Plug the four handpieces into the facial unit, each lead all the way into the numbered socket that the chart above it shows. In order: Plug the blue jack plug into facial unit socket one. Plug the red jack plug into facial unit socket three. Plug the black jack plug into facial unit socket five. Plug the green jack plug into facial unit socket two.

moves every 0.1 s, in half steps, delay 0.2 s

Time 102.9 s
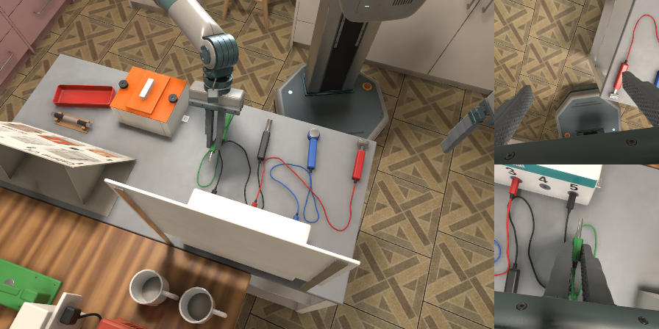C565 R483715360489591459403499524013e448648461 L623670338500600500400500492128e677617403

R625502431499504497500
R626510429499504497500
R620524428499504497500
R607548428498504499500
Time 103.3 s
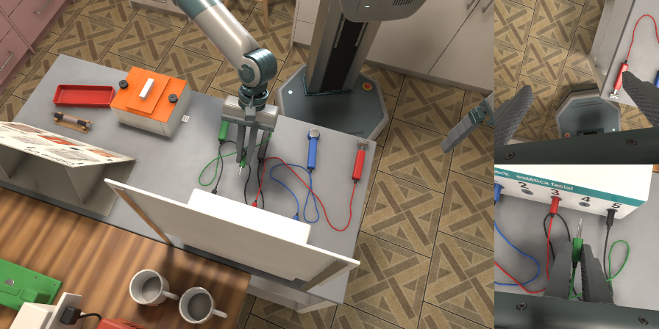C565 R503716348488591460404499527013e461630440 L623670338500600500400500492128e677617403

R591570428498504499500
R565586437498504499500e570530399
R544590447
R523580462496502498500
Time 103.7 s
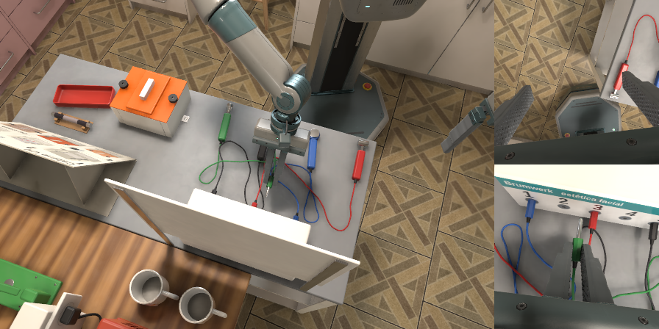C565 R519726336486591461405499530013e477627420 L623670338500600500400500492128e677617403

R511562474496502498500
R506536485498502499500
R503516495
R503504499
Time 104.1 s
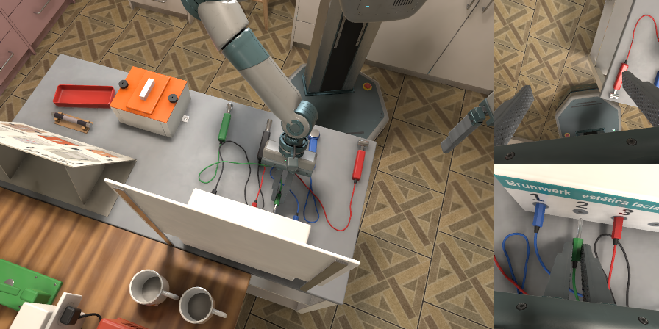C565 R521737331487591460405500531013e482632413 L623670338500600500400500492128e677617403

hold
hold
hold
R498498495
R496498486
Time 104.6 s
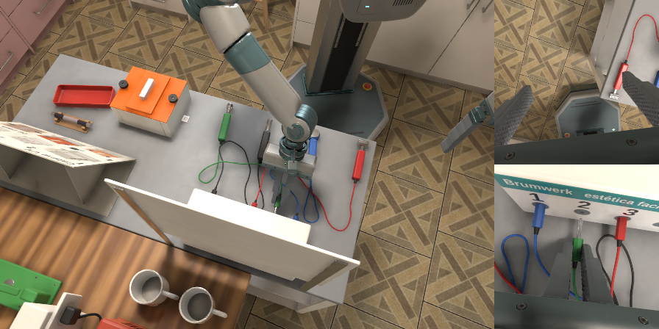C565 R522738330486591460405500532013e482633412 L623670338500600500400500492128e677617403

R493496478
R494496474
R492496473
R491498470
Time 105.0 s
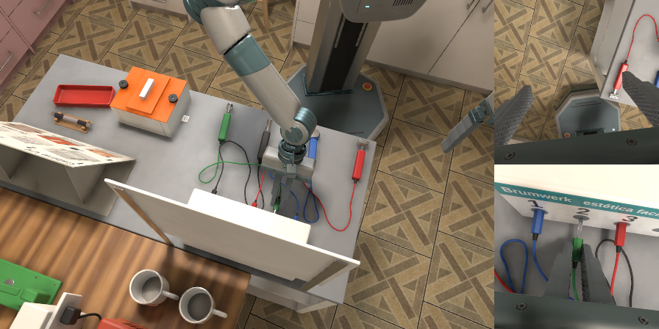C565 R521738327486591460405500531013e483633411 L623670338500600500400500492128e677617403

R491498470
R490498468498500499500
R492496473
R490496472
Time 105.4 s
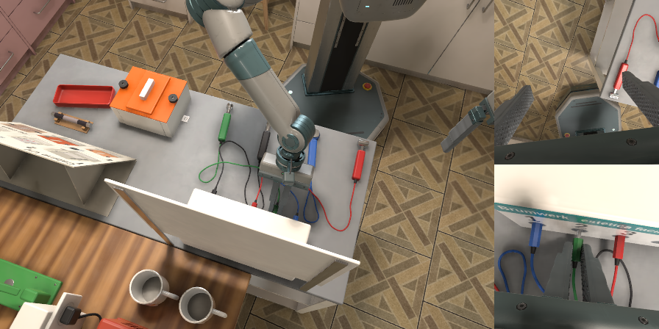C565 R519738323487591462405500532013e485634409 L623670339500600500400500492128e677617403

R493498478
R497498489
R501498498
R503498506
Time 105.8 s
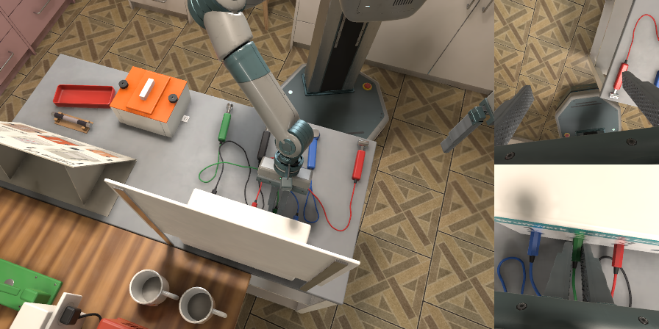C565 R518738321487591462405500532013e485635408 L623670339500600500400500492128e676617403

hold
hold
R503496506
hold
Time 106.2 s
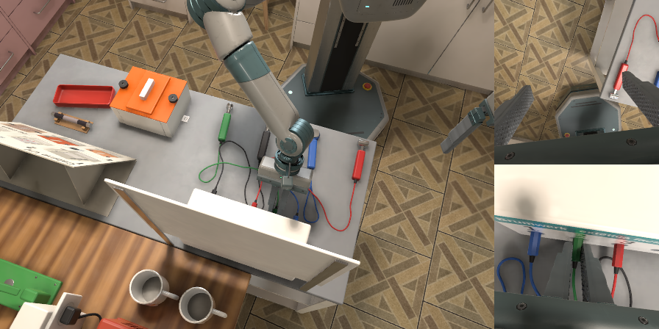C565 R518738321487591460405500532013e485634409 L623670338500600500400500492128e677617403

hold
R503496506500500500517
hold
hold
hold
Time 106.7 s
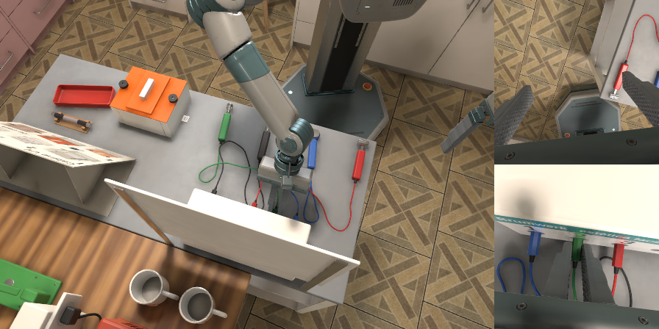C565 R519738321487591460405500532030e485634409 L623670338500600500400500492128e677617403

R503488506
R505468516
R511444531e489476521
R516422547e482466534
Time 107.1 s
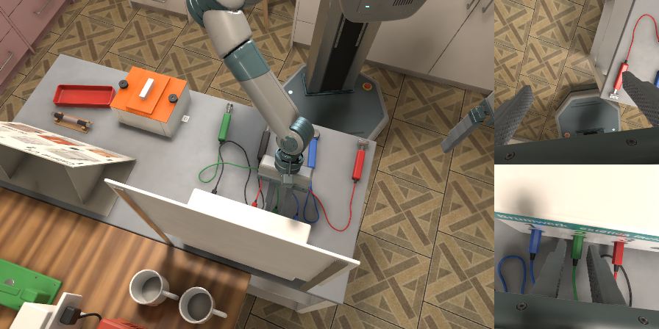C565 R519737322487591460405500532030e484633410 L623670338500600500400500492128e677617403

R522412561502500501532e481458540
R526412570
R527418576502500501540
R527424578500500500533
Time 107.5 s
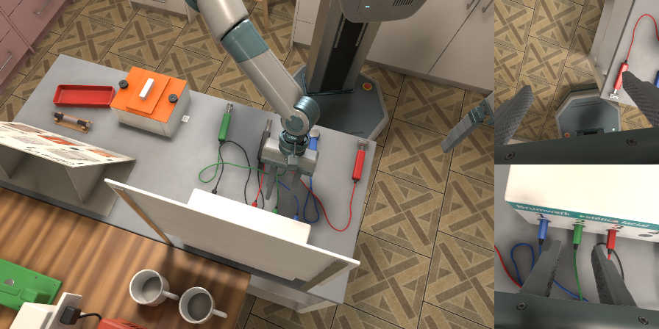C565 R522724331487591460405500532062e481626417 L623670338500600500400500492128e677617403

R525432572500500500540
R521442563502500501533
R514460546
R509478525
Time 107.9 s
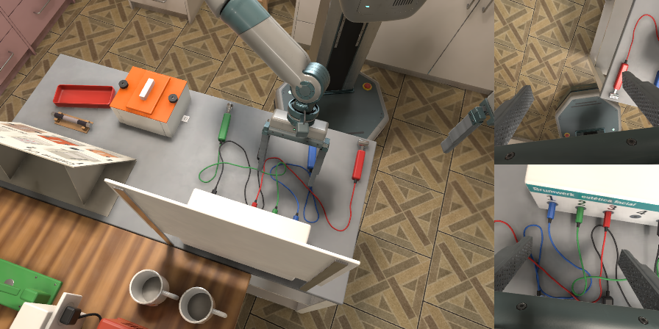C565 R526712342487590459405500532128e478619425 L623670338500600500400500492128e677617403

hold
R503496504
hold
hold
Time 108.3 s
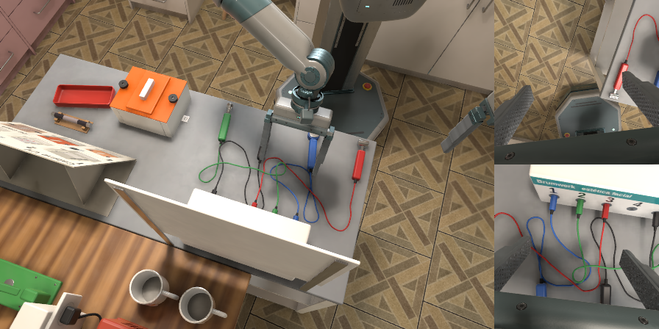C565 R527710345486591460405500532128e478617426 L623670338500600500400500492128e677617403

hold
hold
hold
hold
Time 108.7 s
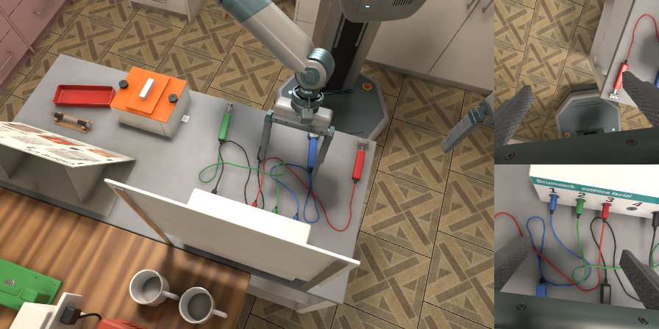C565 R527709345486591460405500532128e478617426 L623670338500600500400500492128e677617403

hold
hold
hold
